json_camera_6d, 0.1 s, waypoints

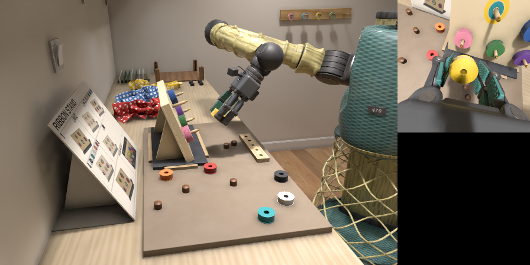R 71 -59 1010, -63 75 19, -16 -36 92, 53. Base. Camera 1262, -2 -93 -37
{"arm": {"position": [0.071, -0.059, 1.010], "rotation": [-0.758, -0.550, -0.350, -0.161, -0.362, 0.918], "gripper": 0.053}, "base": [0.000, 0.000, 0.000]}

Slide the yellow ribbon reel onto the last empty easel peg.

{"arm": {"position": [0.044, -0.089, 1.013], "rotation": [-0.594, -0.704, -0.389, -0.162, -0.369, 0.915], "gripper": 0.043}, "base": [0.000, 0.000, 0.000]}
